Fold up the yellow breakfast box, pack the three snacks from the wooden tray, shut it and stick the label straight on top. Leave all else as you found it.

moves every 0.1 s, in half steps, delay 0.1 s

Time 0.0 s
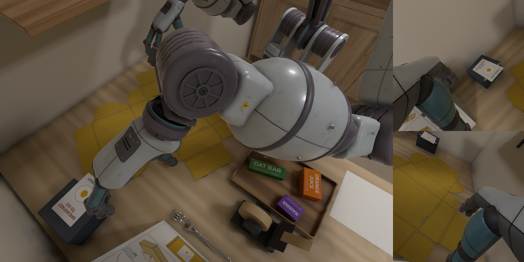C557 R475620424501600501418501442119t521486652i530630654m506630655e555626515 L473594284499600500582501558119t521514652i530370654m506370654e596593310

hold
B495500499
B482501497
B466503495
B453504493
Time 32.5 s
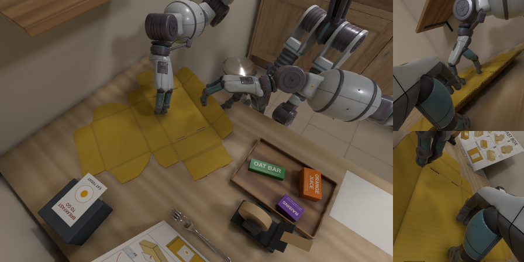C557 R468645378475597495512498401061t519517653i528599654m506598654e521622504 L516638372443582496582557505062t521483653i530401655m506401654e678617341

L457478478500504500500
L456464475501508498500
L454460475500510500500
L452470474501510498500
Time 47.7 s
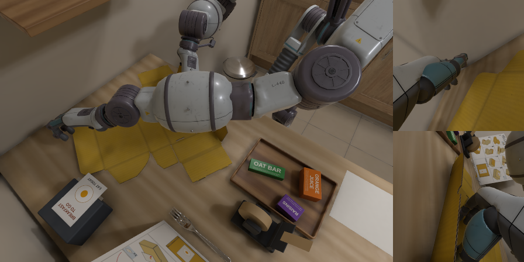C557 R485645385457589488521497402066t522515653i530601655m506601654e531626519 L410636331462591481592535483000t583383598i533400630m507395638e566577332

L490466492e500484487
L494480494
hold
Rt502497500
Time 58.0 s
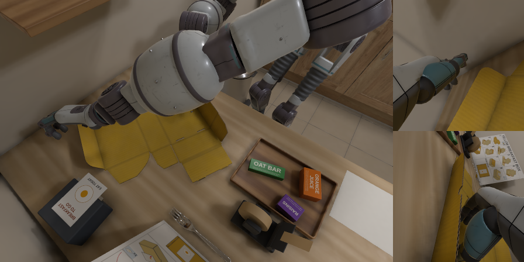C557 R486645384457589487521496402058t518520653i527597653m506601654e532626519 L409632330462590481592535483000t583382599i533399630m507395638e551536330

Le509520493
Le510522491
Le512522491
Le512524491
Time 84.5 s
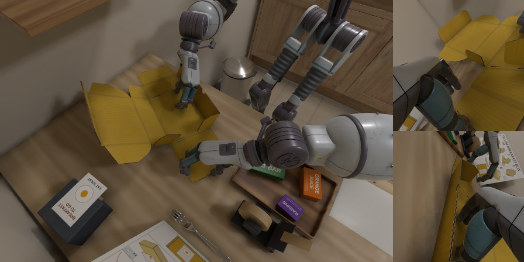C557 R486646384456589487521496402059t517520653i527597653m506601654e532626519 L504640310465594495594534495063t520484653i530401654m506401654e659585305

hold
Lt505499500
hold
Lt506498500
Lt506497500
Lt507497500
L494510504t507496500
L495508507
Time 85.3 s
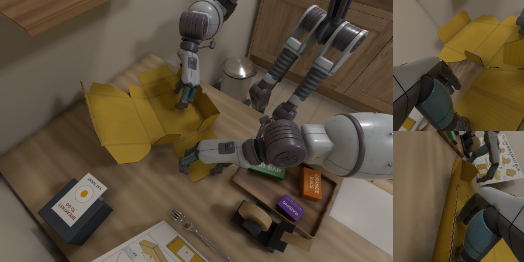C557 R486646384457589487521496402059t517520653i527597653m506601654e532626519 L503640310465594494594534495064t519485653i530401654m506401654e659585305

L495504509t508496500
L493500508
L491494507t510496501
L491490507
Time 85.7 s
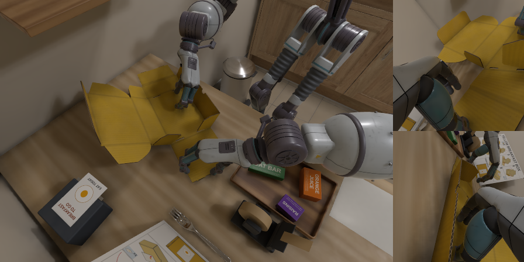C557 R486646384457589487521496402059t517519653i527597653m506601654e532626519 L504640310465594494594535495064t518485653i530401654m506401654e659585305

L490486509t511495501
L490484511t512494500
L488482517t513493500
L486480521
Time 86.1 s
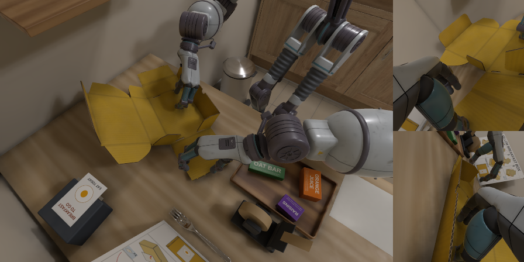C557 R486646384457589487521496402059t517519653i527596653m506601654e532626519 L503636311465594494594534494064t518486653i530401654m506401654e659584304

L483478524t514492500
L482480525t516492500
L482482527t516491500
L479486529t517491499
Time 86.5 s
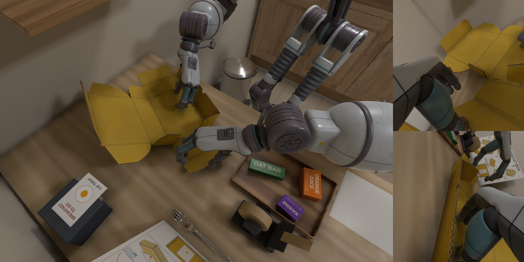C557 R486646384456589487521496402060t517519653i527596653m506601654e532626519 L502630314466594494594534494064t518485653i530401654m506401654e658584304

L478488532
L477492534t517492499
L474496537t514494500
L472500537t510498501
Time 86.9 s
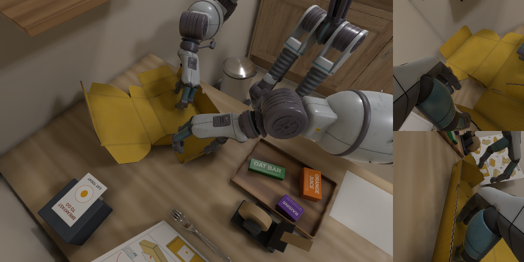C557 R486646384456589487521496402059t517520653i527597653m506601654e532626519 L499624320466594494594534494056t528477652i530401654m506401654e655585304

L471504538t504502501
L473502539t502504501
L475508540t500505501
L478512530t498505501
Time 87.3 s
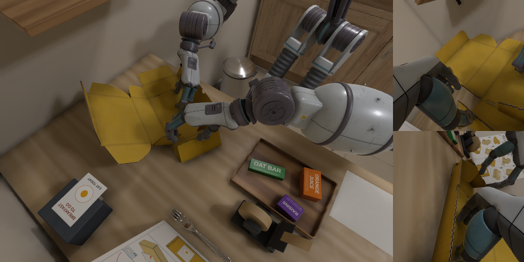C557 R485646384457589487521496402059t517520653i527597653m506601654e532626519 L495624328465594495594535495057t533478653i530401654m506401654e650590307

L496508492t496505500
L518500451t495504500
L531510426t493503499
L532524424t493501499
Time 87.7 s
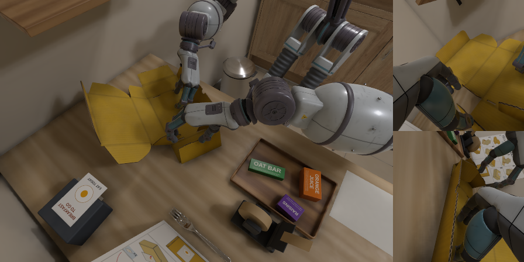C557 R485646384457589487521496402059t517520653i527597653m506601654e532626519 L497624325465594495594535495062t527484654i530401654m506401654e650590307

L526514433t494501499
L521494442502496501500t496500500e532462482
L520504452508476501500t499499500
L521530461514456503500t501499500
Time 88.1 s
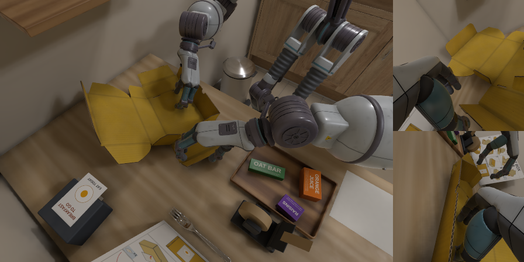C557 R485646384457589487521496402059t517520653i527597653m506601654e532626519 L503624312464593495593535498063t520485653i530401654m506401654e659583303

L522550468518444504500
L517550470518440504500
L503552492516440504500
L489550519516438504500
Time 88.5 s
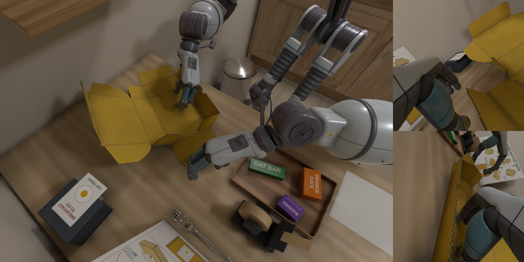C557 R485646384457589487521496402059t517520653i527597653m506601654e532626519 L508632306464593494585535538062t521484653i530401654m506401654e664596314

L478548537516438504500
L474542542514442503500e436604617
L476530538508462501500e448566579
L479516529e467532543
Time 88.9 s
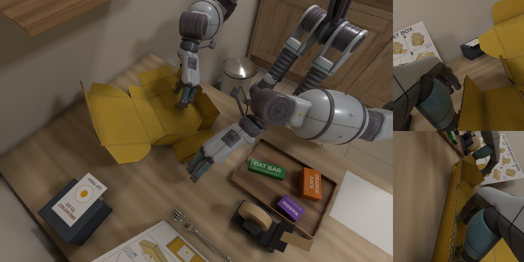C557 R485646384457589487521496402059t517520653i527597653m506601654e532626519 L505640313464593491562531572062t521484653i530401654m506401654e656619337

L482508521
L482506519
L486498514504500501500t501500501
L491486507508500503500
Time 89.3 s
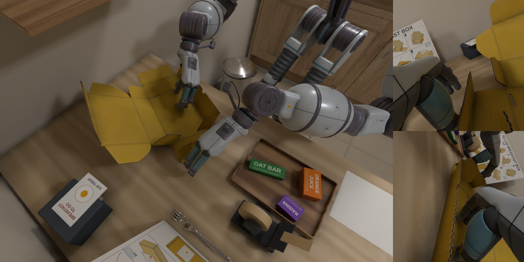C557 R485646384456589487521496402059t517519653i527597653m506601654e532626519 L502640318465593490560531574061t518482653i530401654m506401654e651624343

L492474505513498505500t505502501
L488470509517498506500t506502501
L484468515520500509500t507503500
L482472519524500511500t509504500
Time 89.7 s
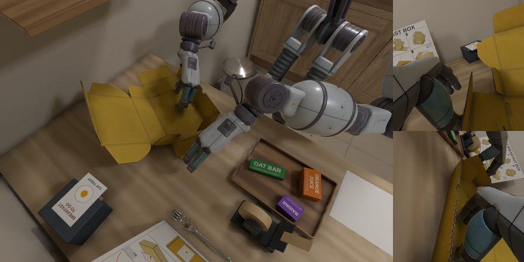C557 R485646384456589487521496402059t517519653i527597653m506601654e532626519 L502634319461592498559527576059t516480653i530401654m506401654e650623342

L480480527526498511500t511505501e493506508
L476492532528498512500t512506501
L472504537525498513500t511507501
L471514538519498511500t507506500
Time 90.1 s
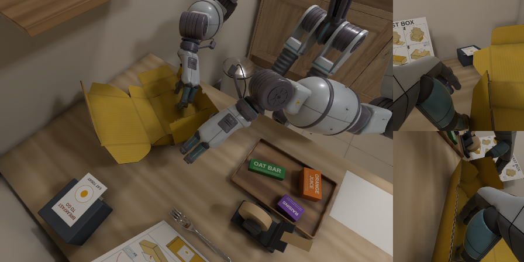C557 R485646384456589487521496402059t517519653i527597653m506601654e532626519 L499629325454588514558518580061t524482653i530401654m506401654e649623342

L473516539512498507500t503504500
L476518536508500503500t501503500
L478518532504500501500t500502500
L482516521t499502500
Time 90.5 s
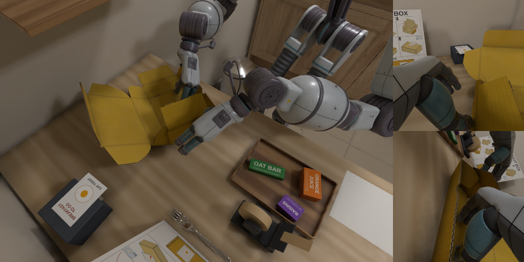C557 R485646384456589487521496402059t517520653i527597653m506601654e532626519 L495631333450584521557514581063t526485653i530401654m506401654e646627349

L501516485t499502500
L520518444t498502501e534484470
L529516425
L526512433t498500500
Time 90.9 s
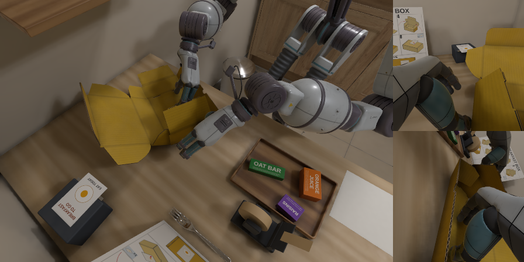C557 R485646384457589487521496402059t517520653i527597653m506601654e532626519 L497633329450584521557514581065t524486654i530401654m506401654e648627348

L523510442t498498499
L521512448
L511510464t499498500
hold
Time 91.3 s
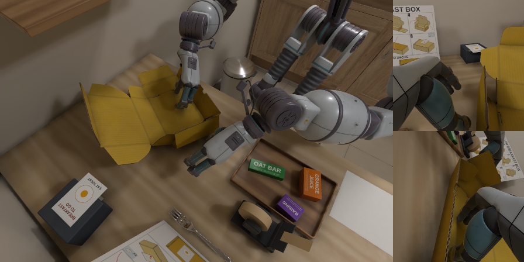C557 R485646384457589487521496402059t517520653i527597653m506601654e532626519 L503634317449584520556514581063t522484653i530401654m506401654e655623342

L495506496
hold
hold
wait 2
L492508497
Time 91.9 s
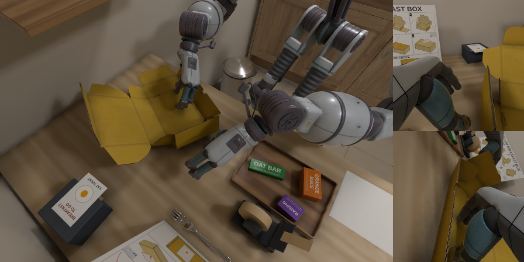C557 R485646384457589487521496402059t517520653i527597653m506601654e532626519 L503634317449584521556514581062t522483653i530401654m506401654e656623342

hold
L494506498
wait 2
R490524503t504495500i502504501m500501500 L523462500492506493500t500497500i500503500m500503500
R489500502508504496500t504492501i502507502m500504501 L552416504483514488500t500493500i500507500m500507500e541450438
